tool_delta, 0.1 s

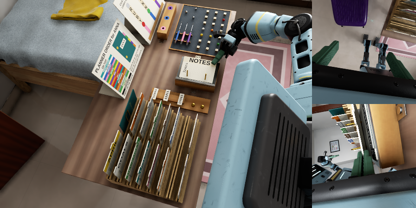R 177 964 669, -64 15 -76, 5 99 15, 2. L -34 648 -66, 0 100 0, 28 0 96, 110. Base. Camera 1036, -8 89 44, 100 9 0

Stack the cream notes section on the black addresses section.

R500500501497500498511 L500500500 B500500500
